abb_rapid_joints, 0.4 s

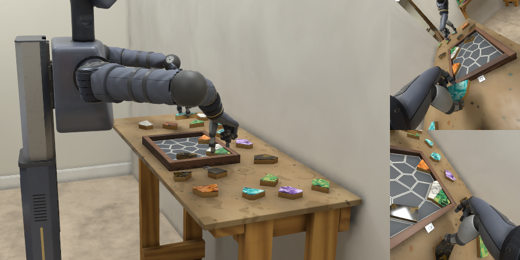R joints 100 55 -111 126 59 -47 49, 470 -137 80, 0 1 -100, 82 57 0, 42, tips 15 8 125, 15 86 125, 7 44 74, -10 41 64, -21 39 58. L joints 61 78 -67 110 116 -57 -56, 448 278 90, 6 -10 -99, -25 96 -11, 28, tips 15 -16 124, 15 -75 125, 6 -45 64, -10 -42 58, -22 -41 52. Torso joints 695. Base. Camera -54 -1759 623, 25 93 -28, 97 -26 1
T_ROB_R: MoveAbsJ [99.5,55.3,-111.5,125.9,58.5,-47.4,49.1], vmax, fine, tool0;
T_ROB_R: g_MoveTo 41.7;
T_ROB_R: Set_thumb [14.8,8.1,124.6];
T_ROB_R: Set_index [14.6,86.0,125.5];
T_ROB_R: Set_middle [6.5,43.5,73.6];
T_ROB_R: Set_ring [-9.6,41.1,64.2];
T_ROB_R: Set_little [-21.5,39.5,58.3];
T_ROB_L: MoveAbsJ [61.2,78.2,-67.2,110.1,116.5,-56.7,-56.0], vmax, fine, tool0;
T_ROB_L: g_MoveTo 28.2;
T_ROB_L: Set_thumb [15.0,-16.4,124.4];
T_ROB_L: Set_index [14.9,-74.6,125.0];
T_ROB_L: Set_middle [6.2,-44.5,64.2];
T_ROB_L: Set_ring [-9.9,-41.7,57.9];
T_ROB_L: Set_little [-21.8,-41.1,52.2];
Set_torso [695.3];
Set_base [0.0,0.0,0.0];

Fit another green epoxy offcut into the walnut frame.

T_ROB_R: MoveAbsJ [99.3,56.1,-111.0,110.8,59.6,-50.4,55.0], vmax, fine, tool0;
T_ROB_R: Set_thumb [14.8,8.2,124.7];
T_ROB_R: Set_index [14.6,86.5,125.2];
T_ROB_R: Set_middle [6.7,43.6,73.7];
T_ROB_R: Set_ring [-9.6,40.1,65.2];
T_ROB_R: Set_little [-21.2,39.3,58.5];
T_ROB_L: MoveAbsJ [63.8,66.8,-71.5,120.6,97.4,-45.6,-30.0], vmax, fine, tool0;
T_ROB_L: g_MoveTo 13.0;
T_ROB_L: Set_thumb [15.3,-24.2,123.6];
T_ROB_L: Set_index [16.2,-67.8,124.3];
T_ROB_L: Set_middle [6.2,-44.6,64.2];
T_ROB_L: Set_ring [-9.9,-41.9,57.8];
T_ROB_L: Set_little [-21.5,-41.1,52.1];
Set_base [-0.1,0.0,0.0];
